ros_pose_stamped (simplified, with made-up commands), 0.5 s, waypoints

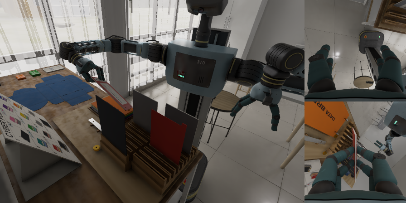R 379 -369 231, -9 87 -48, -60 34 73, 0, tips 19 -7 130, 19 7 130, -19 6 130, -19 -7 130. L 273 298 234, 0 0 -100, 0 -100 0, 112, tips 19 66 131, 19 -66 131, -19 -66 131, -19 66 131. Base. Camera 854 209 576, -72 -42 -55, -53 85 5
right_pose: {position: {x: 0.3790, y: -0.3695, z: 0.2309}, orientation: {x: -0.294, y: 0.808, z: 0.495, w: 0.124}}
right_gripper: {position: 0.0000}
right_thumb: {thumb_x: 0.0185, thumb_y: -0.0067, thumb_z: 0.1297}
right_index: {index_x: 0.0186, index_y: 0.0067, index_z: 0.1302}
right_middle: {middle_x: -0.0186, middle_y: 0.0064, middle_z: 0.1303}
right_ring: {ring_x: -0.0186, ring_y: -0.0071, ring_z: 0.1300}
left_pose: {position: {x: 0.2730, y: 0.2978, z: 0.2338}, orientation: {x: 1.000, y: 0.000, z: -0.001, w: 0.000}}
left_gripper: {position: 0.1117}
left_thumb: {thumb_x: 0.0186, thumb_y: 0.0661, thumb_z: 0.1310}
left_index: {index_x: 0.0186, index_y: -0.0661, index_z: 0.1310}
left_middle: {middle_x: -0.0186, middle_y: -0.0661, middle_z: 0.1310}
left_ring: {ring_x: -0.0186, ring_y: 0.0661, ring_z: 0.1310}
base: {forward: 0.0000, left: 0.0000, turn_left: 0.000}

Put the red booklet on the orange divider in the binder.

right_pose: {position: {x: 0.3386, y: -0.4107, z: 0.1618}, orientation: {x: -0.043, y: 0.745, z: 0.660, w: 0.082}}
right_thumb: {thumb_x: 0.0185, thumb_y: 0.0143, thumb_z: 0.1176}
right_index: {index_x: 0.0186, index_y: -0.0263, index_z: 0.1062}
right_middle: {middle_x: -0.0186, middle_y: -0.0263, middle_z: 0.1066}
right_ring: {ring_x: -0.0186, ring_y: 0.0250, ring_z: 0.1065}
base: {forward: 0.0001, left: 0.0001, turn_left: 0.000}
